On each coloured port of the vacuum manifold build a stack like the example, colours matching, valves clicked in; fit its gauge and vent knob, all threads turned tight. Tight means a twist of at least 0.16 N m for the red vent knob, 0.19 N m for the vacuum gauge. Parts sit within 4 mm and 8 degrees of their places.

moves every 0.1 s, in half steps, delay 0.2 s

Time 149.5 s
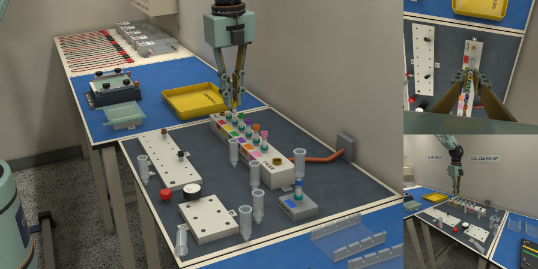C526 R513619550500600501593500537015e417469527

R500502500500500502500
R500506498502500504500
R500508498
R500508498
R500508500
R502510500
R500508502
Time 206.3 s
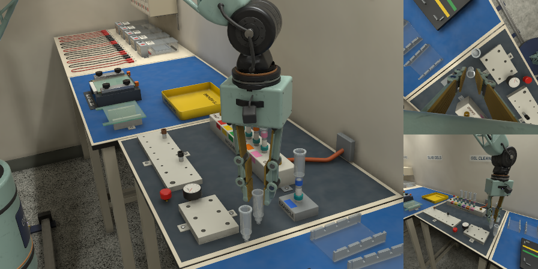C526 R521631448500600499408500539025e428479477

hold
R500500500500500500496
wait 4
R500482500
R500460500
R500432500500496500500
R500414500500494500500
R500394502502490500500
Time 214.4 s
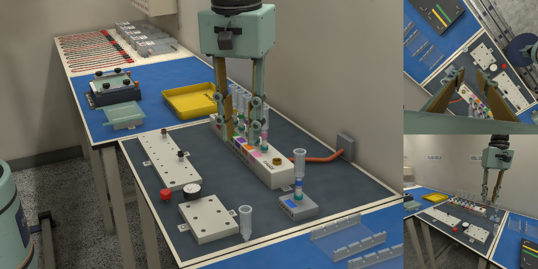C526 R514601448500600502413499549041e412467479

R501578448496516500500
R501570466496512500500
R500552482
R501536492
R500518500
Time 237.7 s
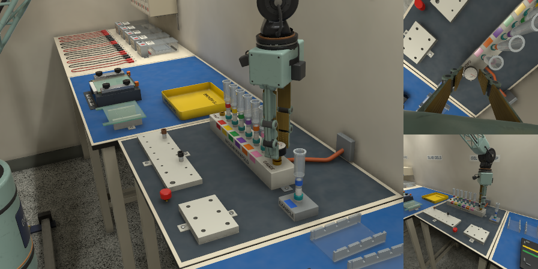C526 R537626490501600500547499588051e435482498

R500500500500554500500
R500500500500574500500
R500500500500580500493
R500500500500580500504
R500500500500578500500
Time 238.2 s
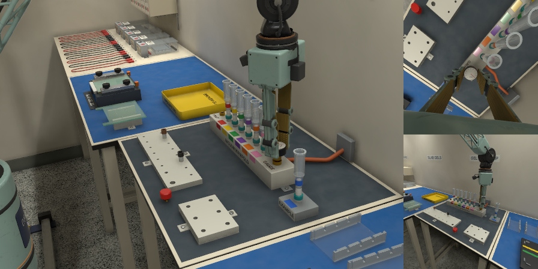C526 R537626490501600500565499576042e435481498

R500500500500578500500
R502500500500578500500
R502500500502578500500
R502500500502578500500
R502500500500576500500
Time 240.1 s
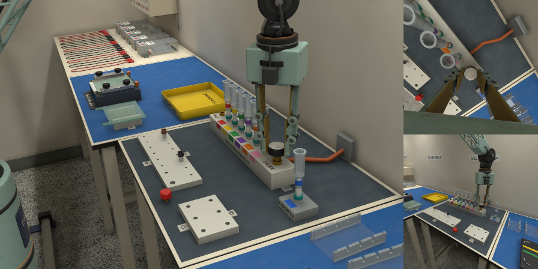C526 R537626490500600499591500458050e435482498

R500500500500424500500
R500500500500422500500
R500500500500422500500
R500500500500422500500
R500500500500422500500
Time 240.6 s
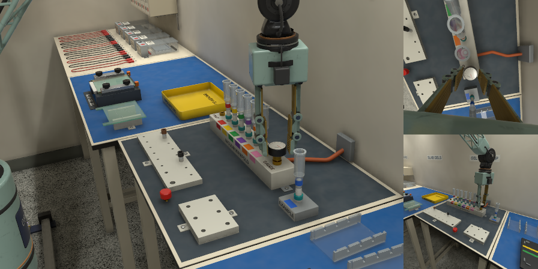C526 R537626490501600500599500511050e435482498

R500500500500422500500
R500500500500422500500
R500500500500422500500
R500500500500432500487
R500500500500460500500
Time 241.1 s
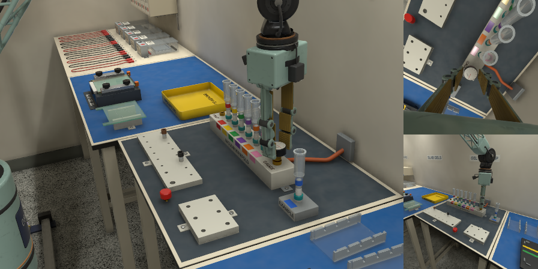C526 R537626490501600500558499581050e435482498

R500500500500496500500
R500500500500538500500
R500500500500568500500
R500500500500578500500
R500500500500580500493
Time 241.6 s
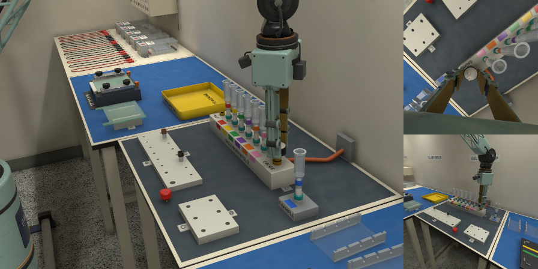C526 R537626490501600500547499588043e435482498

R500500500500580500500
R500500500500578500504
R500500500500578500500
R502500500500578500500
R502500500500578500500
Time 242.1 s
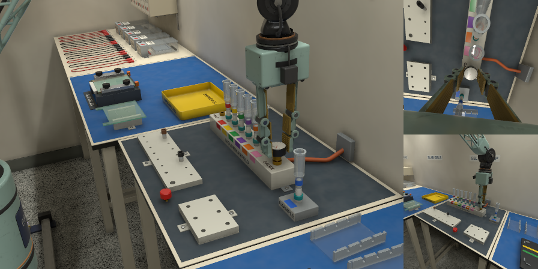C526 R537626490501600500597499524042e435482498

R502500500500578500500
R502500500500564500510
R502500500500534500508
R500500500500494500500
R500500500500454500500
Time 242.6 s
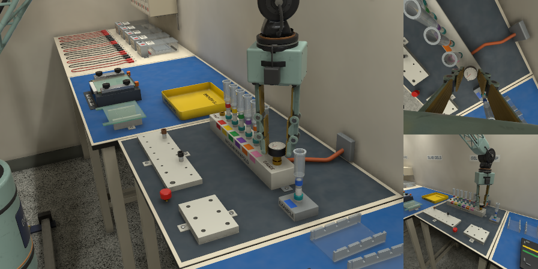C526 R537626490500600499591499459053e435482498

R500500500500430500500
R500500500500422500500
R498500500500420500500
R500500500500420500500
R500500500500422500500
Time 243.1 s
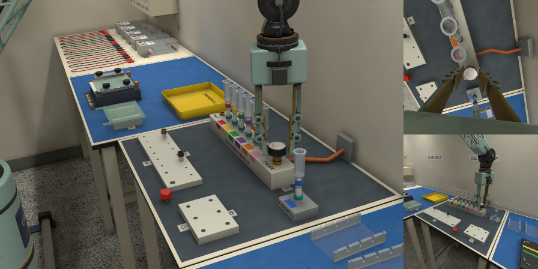C526 R537626490501600499600499502051e435482498

R500500500500422500500
R500500500500422500500
R500500500500422500500
R500500500500422500487
R500500500500442500500
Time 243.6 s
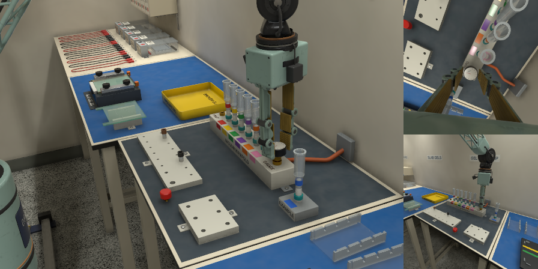C526 R537626490501600500571499571051e435482498

R500500500500474502500
R500500500500514502500
R500500500500552500500
R500500500500574500500
R500500500500580500493
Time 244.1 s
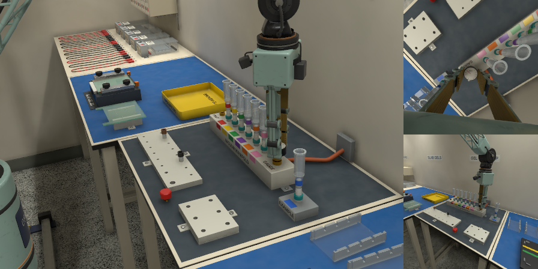C526 R537626490500600500541500591042e435482498

R500500500500580500504
R500500500500578500500
R500500500500578500500
R500500500500578500500
R502500500500578500500
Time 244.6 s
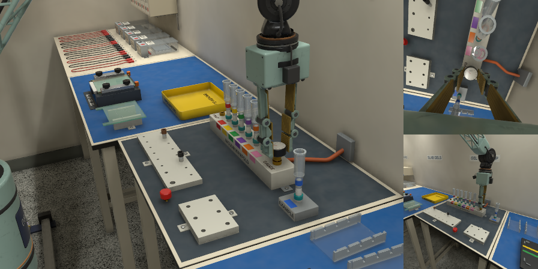C526 R537626490500600500592500540042e435482498

R502500500500578500500
R502500500500576500500
R502500500500552500500
hold
hold
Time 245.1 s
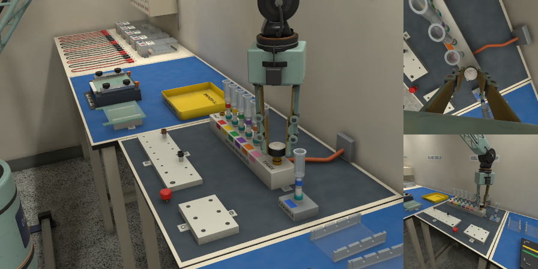C526 R537626490500600500594500467042e435482498

R500500500500500500500
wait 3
R500500500500500500510
R502500500500500500508
R502500500500496500500
R500500500500468500500
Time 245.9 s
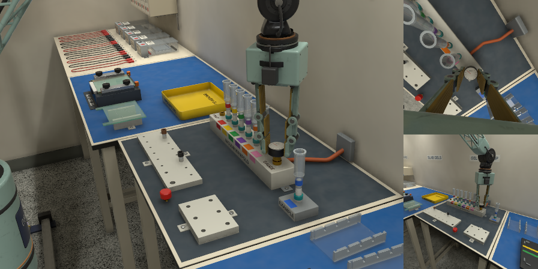C526 R537626490500600500591500458042e435482498

R500500500500438500500
R500500500500424500500
R500502500500420500500
R500500500500422500500
R500500500500422500500
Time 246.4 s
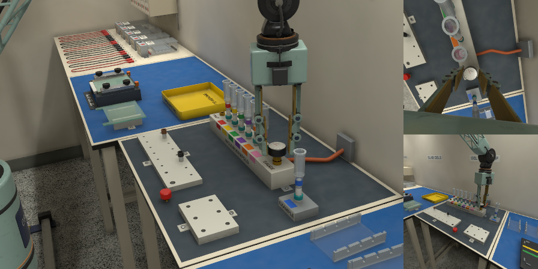C526 R537626490501600500599500512050e435482498

R500500500500422500500
R500500500500422500500
R500500500500422500500
R500500500500422500500
R500500500500430500487
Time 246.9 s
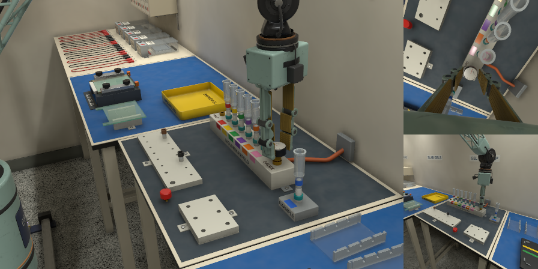C526 R537626490501600500564499576050e435482498

R500500500500460500500
R500500500500496500500
R500500500500538500500
R500500500500568500500
R500500500500578500500
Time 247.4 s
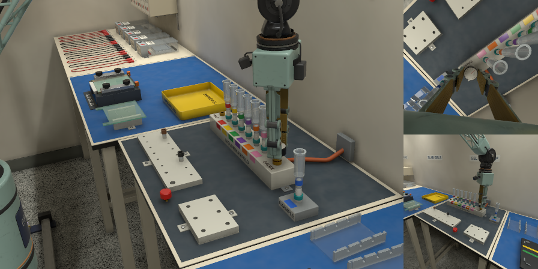C526 R537626490501600500547499588043e435482498

R500500500500578500493
R500500500500580500504
R500500500500580500500
R500500500500578500500
R502500500500578500500
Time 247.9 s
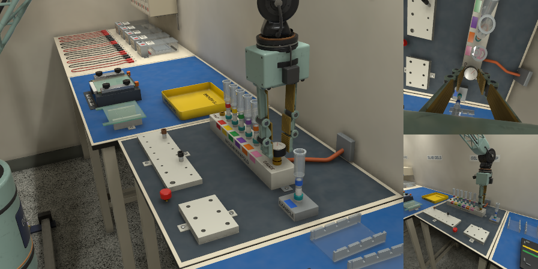C526 R537626490501600500595499531042e435482498

R502500500500578500500
R502500500500578500500
R502500500500564500510
R502500500500534500508
R500500500500496500500
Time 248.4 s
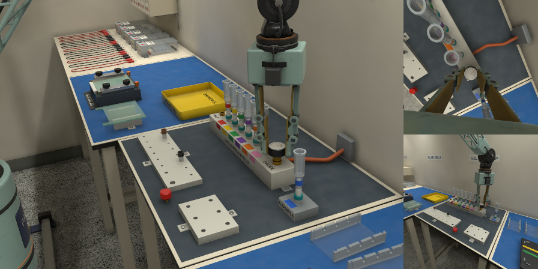C526 R537626490500600499592499461052e435482498

R500500500500454500500
R500500500500428500500
R500500500500420500500
R500500500500420500500
R500500500500422500500
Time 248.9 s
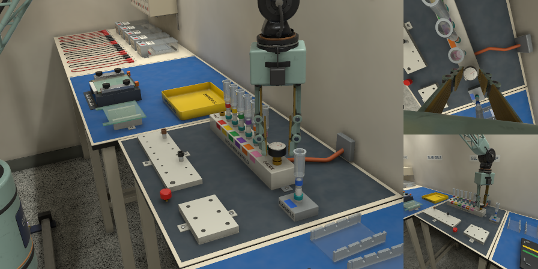C526 R537626490501600500600499502051e435482498

R500500500500422500500
R500500500500422500500
R500500500500422500500
R500500500500422500500
R500500500500422500487
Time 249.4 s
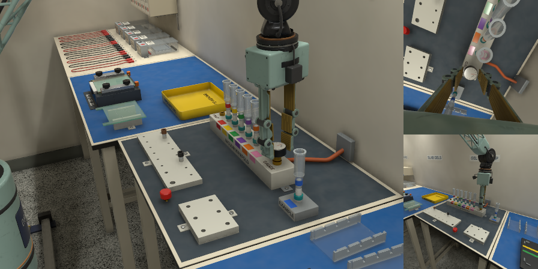C526 R537626490501600500571499570051e435482498

R500500500500442500500
R500500500500474500500
R500500500500514500500
R500500500500552500500
R500500500500574500500
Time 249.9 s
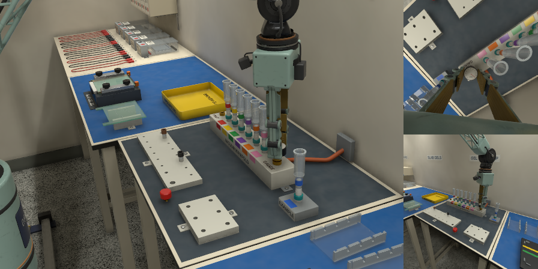C526 R537626490501600501541499591042e435482498

R500500500500580500493
R500500500500580500504
R500500500500578500500
R500500500500578500500
R500500500500578500500
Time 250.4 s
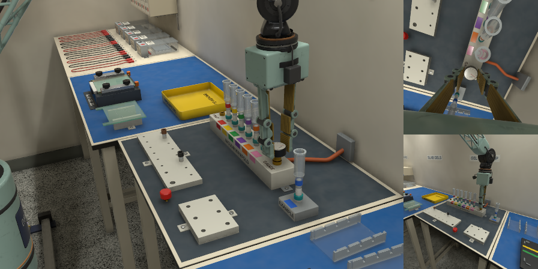C526 R537626490501600500589499547042e435482498

R502500500500578500500
R502500500500578500500
R502500500500576500500
R502500500502552500500
hold
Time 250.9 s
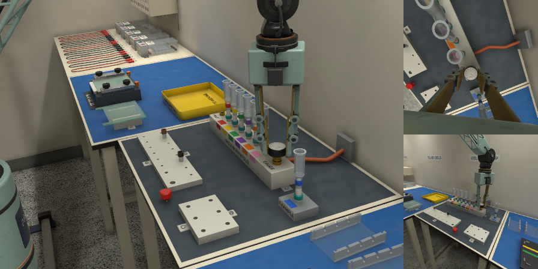C526 R537626490500600499594499467042e435482498

hold
R500500500500500500500
hold
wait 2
R500500500500500500510
R502500500500500500508
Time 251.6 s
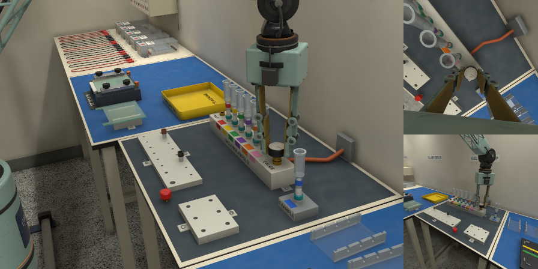C526 R537626490500600500591500458042e435482498

R502500500500496500500
R502500500500468500500
R500500500500438500500
R500500500500424500500
R500500500500420500500
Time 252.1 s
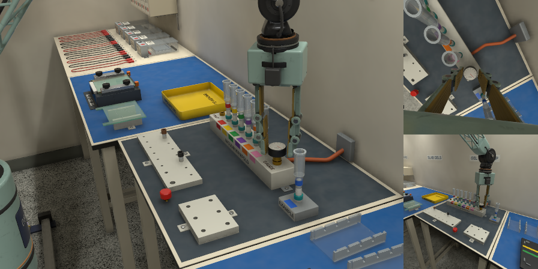C526 R537626490500600500597500474050e435482498

R500500500500422500500
R500500500500422500500
R500500500500422500500
R500500500500422500500
R500500500500422500500
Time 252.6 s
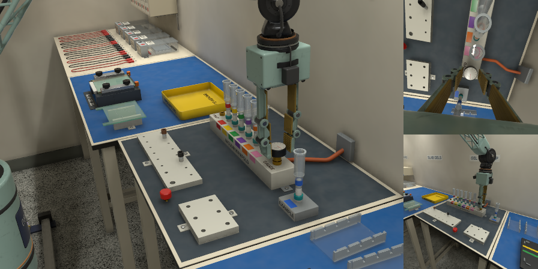C526 R537626490500600500584499554050e435482498

R500500500500422500500
R500500500500432500487
R500502500500460500500
R500502500500496500500
R498500500500538500500
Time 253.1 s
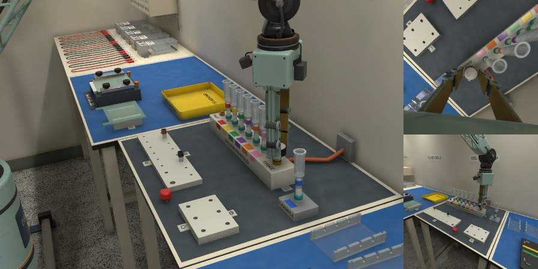C526 R537626490500600501538499592050e435482498

R500500500500568500500
R500500500500578500500
R500500500500580500493
R500500500500580500504
R500500502500578500500
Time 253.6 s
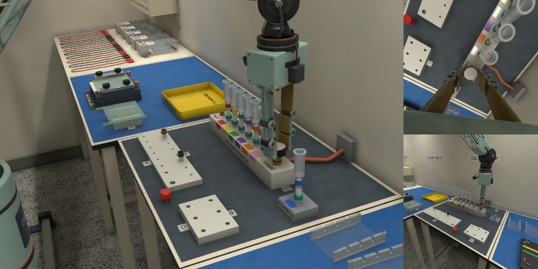C526 R537627490501600500581499558042e435482498

R500500502500578500500
R500500502500578500500
R502500500500578500500
R502500500500578500500
R502500502500564500510
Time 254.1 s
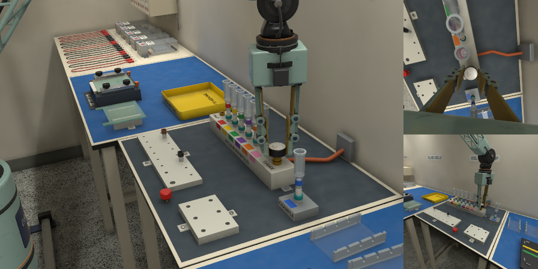C526 R537627490501600500600499494042e435482498

R502500502500534500508
R500500500500496500500
R500500498500454500500
R500500500500428500500
R500500500500422500500
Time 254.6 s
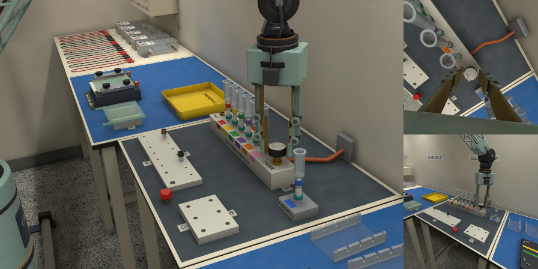C526 R537627490500600499596499472051e435482498

R500500500500422500500
R500500500500422500500
R500500500500420500500
R500500500500422500500
R500500500500422500500
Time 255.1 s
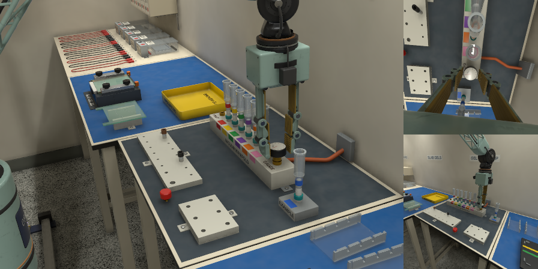C526 R537627490501600500589499546050e435482498

R500500500500422500500
R500500500500422500487
R500500500500442500500
R500500500500474500500
R500500500500514500500
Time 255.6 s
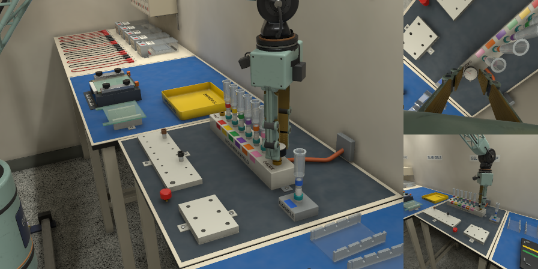C526 R537627490501600500538499592049e435482498

R500500500500552500500
R500500500500574500500
R500500500500580500493
R500500500500580500504
R500500500500578500500
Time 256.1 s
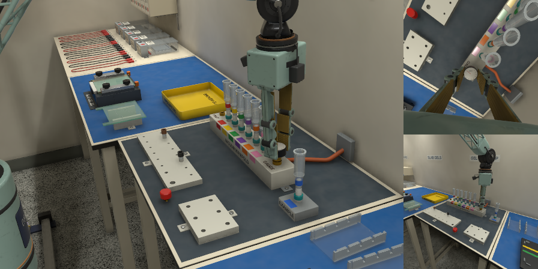C526 R537627490501600500576499565042e435482498

R502500500500578500500
R502500500500578500500
R502500500500578500500
R502500500500578500500
R502500500500576500500
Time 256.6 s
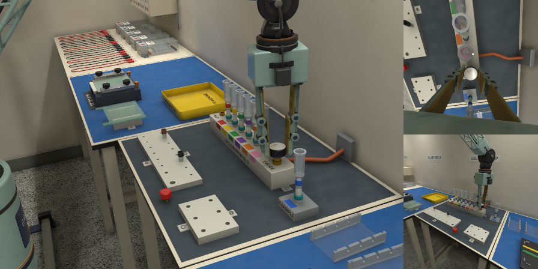C526 R537627490501600499600499503042e435482498

R502500500500552500500
hold
hold
R500500500500500500500
hold
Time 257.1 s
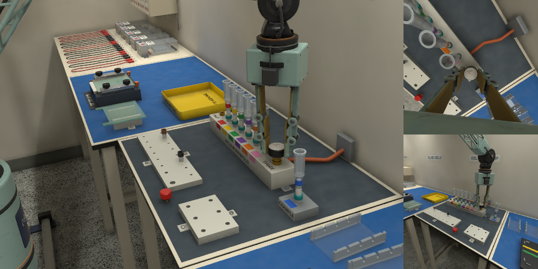C526 R537627490500600499591499458042e435482498

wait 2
R500500500500500500510
R502500500500500500508
R502500500500496500500
R500500500502468500500
R500500500502438500500
R500500500500424500500
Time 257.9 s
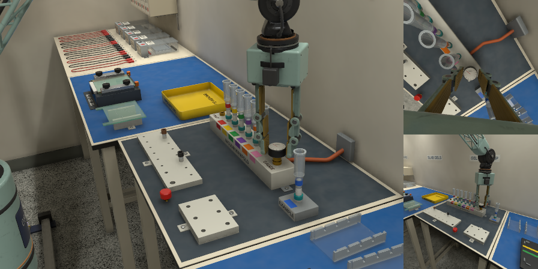C526 R537627490500600500595500467050e435482498

R500500500500420500500
R500500500500420500500
R500500500500422500500
R500500500500422500500
R500500500500422500500
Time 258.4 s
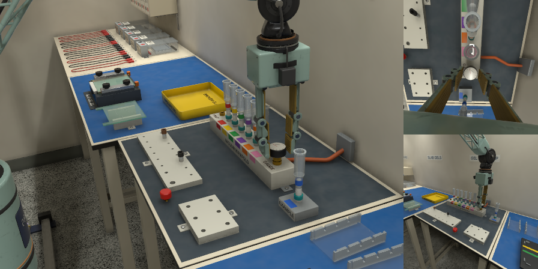C526 R537627490500600500591500541050e435482498

R500500500500422500500
R500500500500422500500
R500500500500432500487
R500500500500460500500
R500500500500496500500
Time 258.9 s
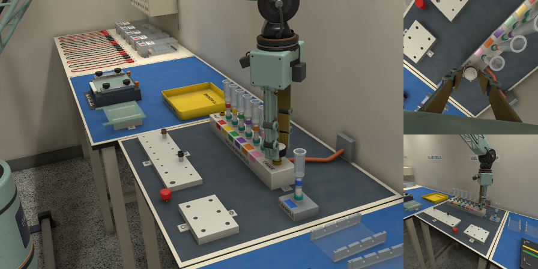C526 R537627490500600500541499591050e435482498

R500500500500538500500
R500500500500568500500
R500500500500578500500
R500500500500580500493
R500500500500580500504
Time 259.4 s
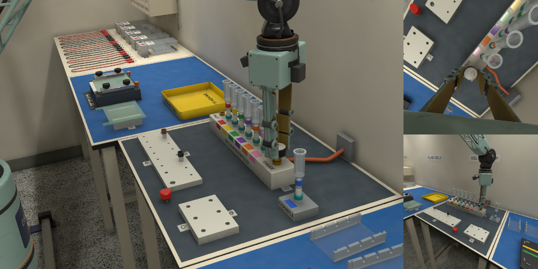C526 R537627490500600500566500575042e435482498

R500500500500578500500
R500500500500578500500
R502500500500578500500
R502500500500578500500
R502500500500580500500
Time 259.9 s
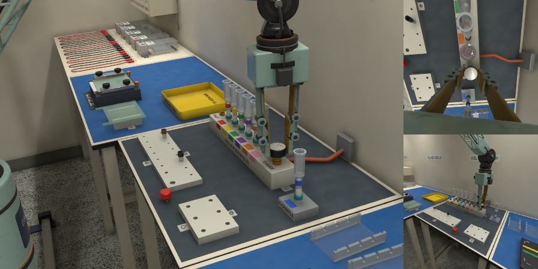C526 R537627490500600500600500502042e435482498

R502500500500564500510
R502500500500534500508
R500500500500494500500
R500500500500454500500
R500500500500430500500
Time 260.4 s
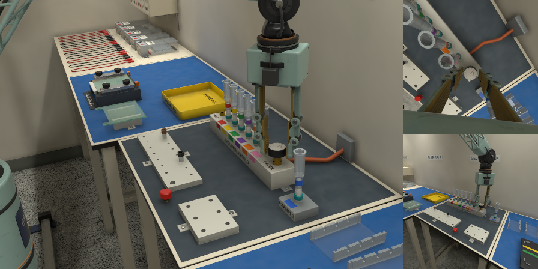C526 R537627490500600499592500461050e436482498

R500500500500422500500
R500500500500420500500
R500500500500420500500
R500500500500422500500
R500500500500422500500
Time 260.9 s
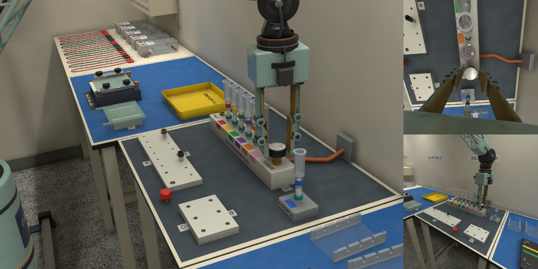C526 R537627490501600500595499532050e435482498

R500500500500422500500
R500500500500422500500
R500500500500422500487
R500500500500442500500
R500500500500474500500
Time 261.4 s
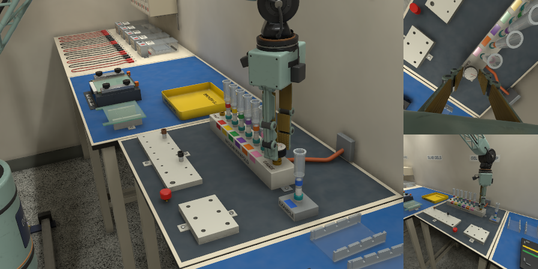C526 R537627490501600500553499585050e435482498

R500500500500514500500
R500500500500552500500
R500500500500574500494
R500500500500580500500
R500500500500578500500
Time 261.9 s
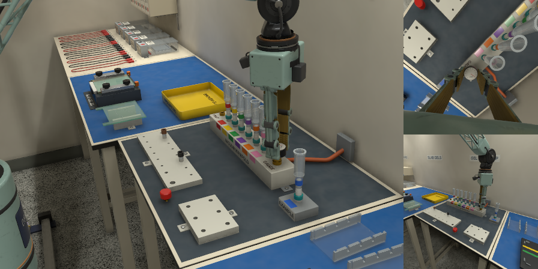C526 R537627490501600500565499576041e435482498

R500500500500578500500
R500500500500578500500
R500500500500578500500
R502500502500578500500
R502500502500578500500
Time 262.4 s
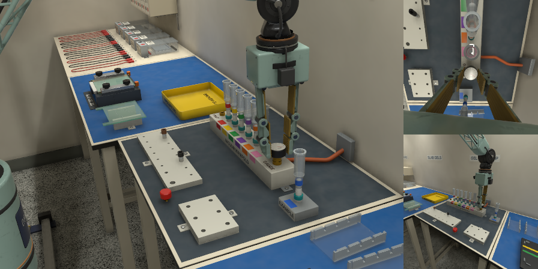C526 R537627490501600500599499511041e435482498

R502500500500576500500
R502500500500552500500
R502500500500520500500
hold
hold
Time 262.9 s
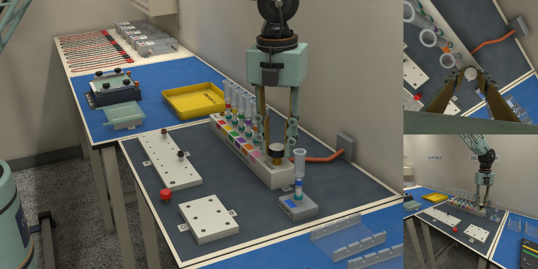C526 R537627490500600499591499459041e435482498

R500500500500500500500
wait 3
R502500500500500500510
R502500500500496500509
R502500500500468500500
R500500500500436500500
